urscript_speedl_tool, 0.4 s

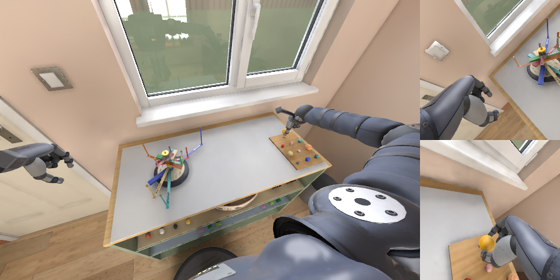R 442 544 602, 1 100 2, 46 -2 89, 21, tips 15 22 124, 15 71 125, 6 43 68, -10 40 60, -21 39 55. L -423 354 216, 0 100 2, 11 2 -99, 20, tips 15 -22 125, 15 -72 126, 6 -43 74, -10 -40 66, -21 -39 60. Base. Head -26 46. Camera 624, 0 72 70, 100 0 0

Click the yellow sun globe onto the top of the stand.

speedl(in_tool([0.126, -0.127, -0.145, 0.00, 0.03, -0.35]), a=5) # right
rq_move(239) # right
set_thumb([0.000, 0.000, 0.000]) # right
set_index([0.000, 0.000, 0.000]) # right
set_middle([0.000, 0.000, -0.007]) # right
set_ring([0.000, 0.002, -0.007]) # right
set_little([-0.002, -0.001, -0.005]) # right
speedl(in_tool([0.000, 0.000, 0.000, 0.00, 0.00, 0.00]), a=5) # left
rq_move(201) # left
set_thumb([0.000, 0.000, 0.000]) # left
set_index([0.000, 0.000, 0.000]) # left
set_middle([0.000, 0.000, 0.000]) # left
set_ring([0.000, 0.000, 0.000]) # left
set_little([0.000, 0.000, 0.000]) # left
set_base([0.000, 0.000, 0.000])
set_head([0.00, 0.00])
